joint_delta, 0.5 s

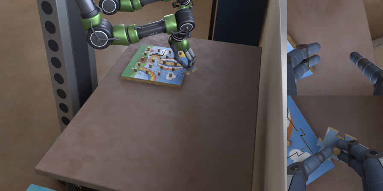R joints -29 12 93 26 -114 44, 489 51 88, 33 16 -93, 93 -21 29, 6, tips 0 -13 145, 12 10 147, -12 10 147. L joints 28 -18 125 -27 -77 -137, 332 409 91, 0 -1 -100, 31 95 -1, 50, tips 0 34 145, 12 -33 147, -12 -33 147. Torso joints 660. Base. Camera 928 -1207 852, -38 72 -58, 89 46 0

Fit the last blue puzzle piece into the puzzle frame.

R327451534648603999497t500501499i500499500m500498500 L533504496499503492499t500500500i500500500m500500500 B500500500
